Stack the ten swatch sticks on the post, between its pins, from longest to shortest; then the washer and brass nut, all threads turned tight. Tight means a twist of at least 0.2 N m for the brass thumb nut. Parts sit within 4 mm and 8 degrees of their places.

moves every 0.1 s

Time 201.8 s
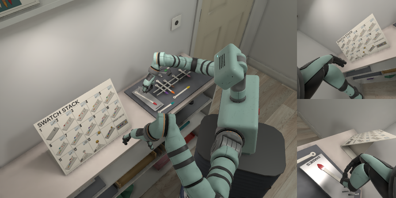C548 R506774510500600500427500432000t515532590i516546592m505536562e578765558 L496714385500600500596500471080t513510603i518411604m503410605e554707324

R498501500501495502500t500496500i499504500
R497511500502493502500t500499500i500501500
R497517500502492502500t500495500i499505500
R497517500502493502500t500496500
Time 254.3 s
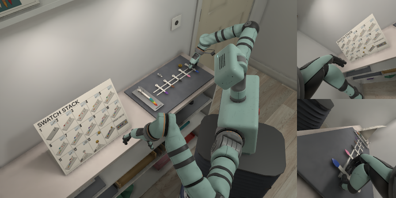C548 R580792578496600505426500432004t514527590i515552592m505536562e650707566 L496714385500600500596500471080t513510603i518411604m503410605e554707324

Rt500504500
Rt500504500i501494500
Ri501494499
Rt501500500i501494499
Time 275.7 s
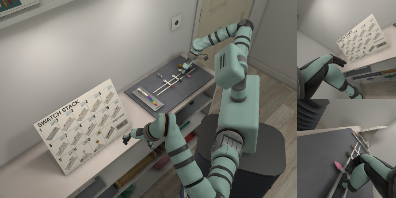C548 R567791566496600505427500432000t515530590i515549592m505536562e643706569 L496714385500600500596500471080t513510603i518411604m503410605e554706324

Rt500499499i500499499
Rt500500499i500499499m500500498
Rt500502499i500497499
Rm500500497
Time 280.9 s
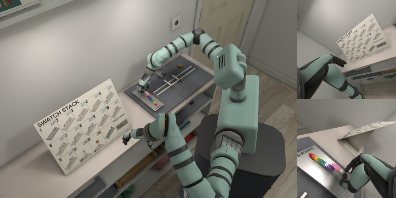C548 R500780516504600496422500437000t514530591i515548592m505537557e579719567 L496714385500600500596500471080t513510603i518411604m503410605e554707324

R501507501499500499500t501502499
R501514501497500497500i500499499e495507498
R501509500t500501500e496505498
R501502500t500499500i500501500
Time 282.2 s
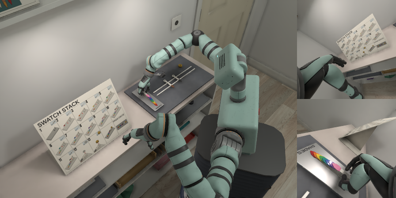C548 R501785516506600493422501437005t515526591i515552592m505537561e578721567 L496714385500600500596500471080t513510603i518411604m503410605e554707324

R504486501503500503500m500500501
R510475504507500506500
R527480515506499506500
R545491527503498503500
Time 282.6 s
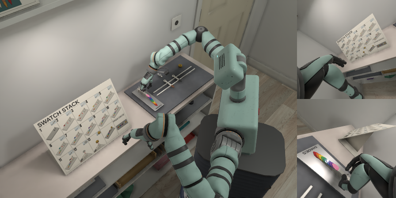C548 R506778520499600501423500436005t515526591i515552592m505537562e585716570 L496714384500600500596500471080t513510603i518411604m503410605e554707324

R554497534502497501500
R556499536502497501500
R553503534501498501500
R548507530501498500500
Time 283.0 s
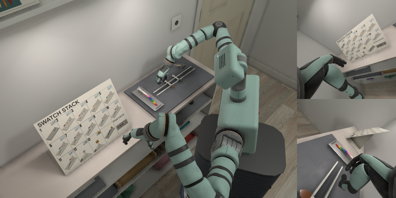C548 R529778534496600503425499434005t515526591i515552592m505537562e612713576 L497714385500600500596500471080t513510603i518411604m503410605e554707324

R537510523501498500500
R525511515
R513507508
hold
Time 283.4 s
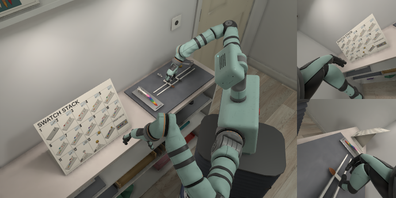C548 R541782541495600504426499433005t515526591i515552592m505537562e623711575 L497714385500600500596500471080t513510603i518411604m503410605e554706324

R501499500
hold
hold
R501509500501499500500
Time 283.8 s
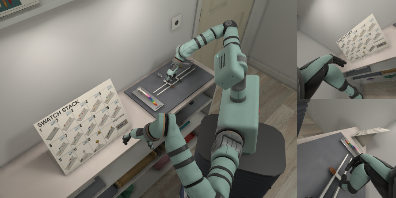C548 R541783541496600504426500433005t515526591i515552592m505537562e623711575 L496714385500600500596500471080t513510603i518411604m503410605e554706324

R501518501
R501519501
R500515501
R501508500
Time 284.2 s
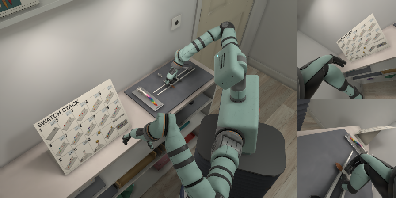C548 R541791542496600505427500432005t515526591i515552592m505537562e620714576 L496714385500600500596500471080t513510603i518411604m503410605e554706324

hold
hold
Rt500503500i500497500
Rt500505500i500495500
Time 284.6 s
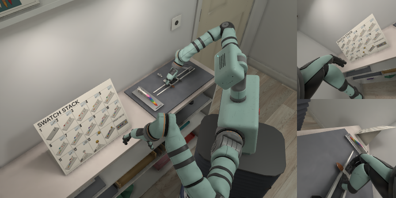C548 R541791542496600505427500432004t515527591i515551592m505537562e620714576 L496714385500600500596500471080t513510603i518411604m503410605e554706324

Ri500495500
Ri500495500
Rt500499499i500499499
Rt500501498i500497498m500500498
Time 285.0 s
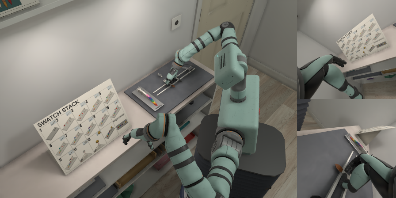C548 R541791542496600505427500432000t515529591i515548592m505537562e620714576 L496714385500600500596500471080t513510603i518411604m503410605e554706324

Rm500500497
Rt500502499
Ri500497499m500500497
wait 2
R501489500m500500499
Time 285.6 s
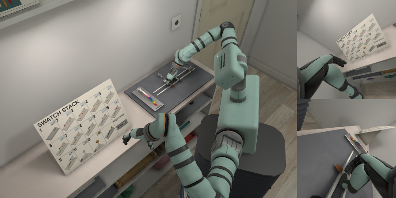C548 R541791542496600505427500432001t514529590i515547592m505537558e620714576 L496714385500600500596500471080t513510603i518411604m503410605e554706324

R500479500
R499470498
R495465496
R482471489499500499500
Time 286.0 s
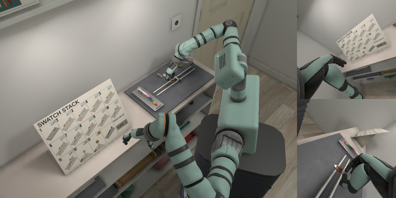C548 R539778541496600505427500432001t514529590i515547592m505537557e623711575 L497714385500600500596500471080t513510603i518411604m503410605e554706324

R469482480498500499500e465503501
R461492476e455503499
R459497475499500499500
R459500474
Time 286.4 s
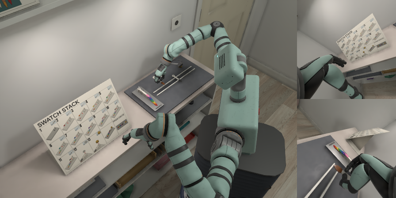C548 R521775530499600502427501432001t514529590i515547592m505537557e605713575 L496714385500600500596500471080t513510603i518411604m503410605e554706324

R459500473499501500500
R462500475498501500500
R465500477
R471500481499500500500
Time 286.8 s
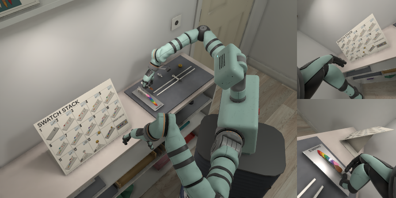C548 R504776520500600500426500432001t514529590i515547592m505537557e586716570 L496714385500600500596500471080t513510603i518411604m503410605e554707324

R478499486
R489499493
hold
hold
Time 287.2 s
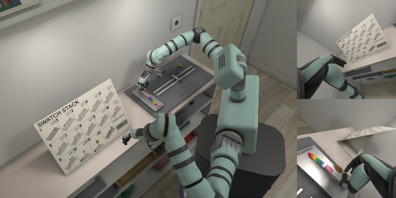C548 R500776517500600500426500432001t514529590i515547592m505537557e579717567 L496714385500600500596500471080t513510603i518411604m503410605e554707324

hold
R501499500
hold
hold
hold
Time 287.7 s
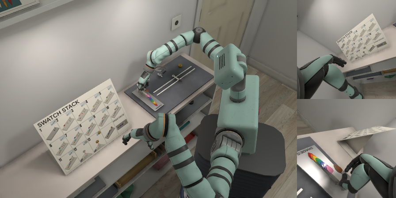C548 R500776517500600500426500432001t514529590i515547592m505537557e579717567 L496714385500600500596500471080t513510603i518411604m503410605e554707324

R501501500498505498500
R501504500496509496500
R501504500497506497500
R501503500
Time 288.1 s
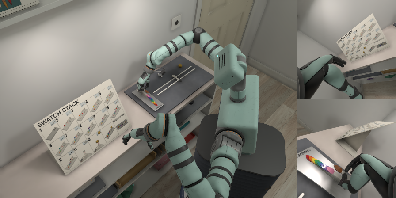C548 R500778517504600496421501439001t514529590i515547592m505537557e579717567 L496714385500600500596500471080t513510603i518411604m503410605e554707324

R501503500
R501504500
R502504500
R502503500
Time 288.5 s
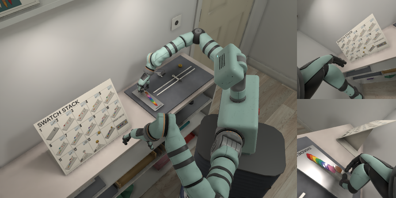C548 R500780517504600496421501439001t514529590i515547592m505537557e579719567 L496714385500600500596500471080t513510603i518411604m503410605e554707324

R501501500
hold
Rt501503499
hold
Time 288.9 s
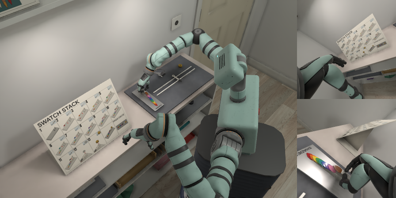C548 R500781517504600496421501439001t514529590i515547592m505537557e579719567 L496714385500600500596500471080t513510603i518411604m503410605e554707324

hold
R501505500497500498500
R501510501495499496500t501502499i500498499
R501508501t500501500i500499500
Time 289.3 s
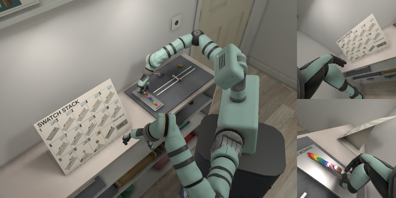C548 R500783517508599492422501438001t515529590i515547592m505537557e578721567 L496714385500600500596500471080t513510603i518411604m503410605e554707324

Rt500499500i500501500
Rt500498500i500502500
Rt500497500i500503500
Rt500497500i500505500m500500501
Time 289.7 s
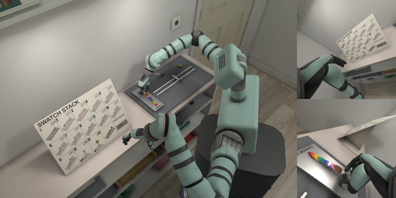C548 R500784517508599491422501438004t515527590i515550592m505537557e578722567 L496714385500600500596500471080t513510603i518411604m503410605e554707324

Rt500499500m500500503
Rm500500504
hold
Rm500500502
hold
Ri499499500
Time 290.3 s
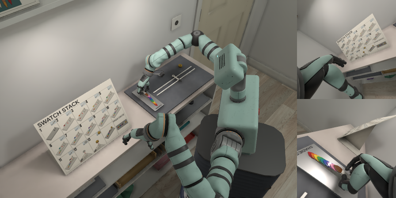C548 R500784517508599491422501438006t515526590i515553592m505537562e578722567 L496714385500600500596500471080t513510603i518411604m503410605e554707324

hold
R502496500
R505485501504500504500e504488501
R511476505508500508500e513477504
R529481518507499506500
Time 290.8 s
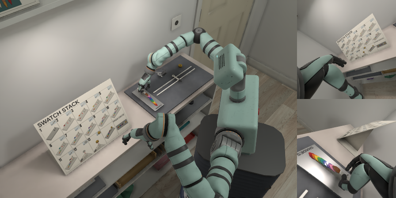C548 R502779518502600498421500438005t515526590i515552592m506536562e581716568 L496714385500600500596500471080t513510603i518411604m503410605e554707324

R547491531504498503500
R556498538502497501500
R558500540501497501500
R559500539501497500500
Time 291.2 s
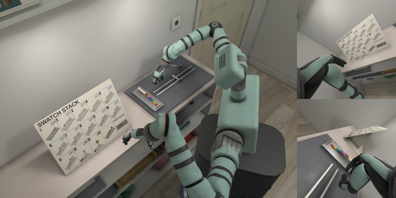C548 R524777533497600502424499436005t515526590i515552592m506536562e607713575 L496714385500600500596500471080t513510603i518411604m503410605e554707324

R558500538501497500500
R555503537501498500500
R551507534501498500500
R539511526501498499500
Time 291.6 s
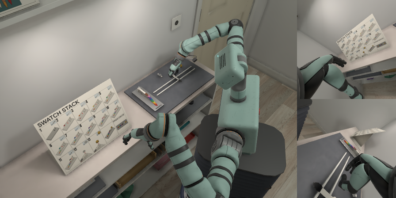C548 R548779549495600504426499433005t515526590i515552592m506536562e633708573 L497714385500600500596500471080t513510603i518411604m503410605e554706324

R526513517
R513509509500499499500
hold
hold
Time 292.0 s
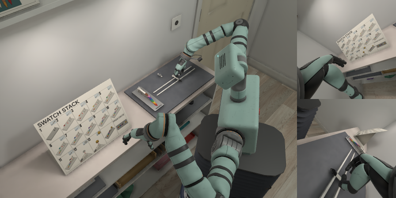C548 R554783553496600504427500432005t515526590i515552592m506536562e637707571 L496714385500600500596500471080t513510603i518411604m503410605e554706324

hold
hold
hold
R500509500
R499519501
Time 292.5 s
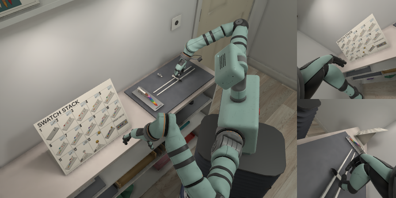C548 R554784553496600504427500432005t515526590i515552592m506536562e636707572 L497714385500600500596500471080t513510603i518411604m503410605e554706324

R500520501
R500515500
R501508499
hold
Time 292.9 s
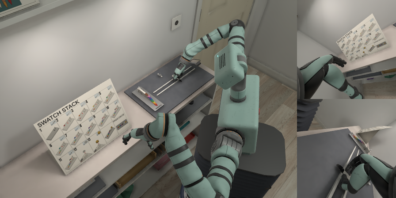C548 R554791553496600504427500432005t515526590i515552592m506536562e633709573 L496714385500600500596500471080t513510603i518411604m503410605e554706324

hold
Rt500502500i500497500
Rt500504500i501495500
Rt500504500
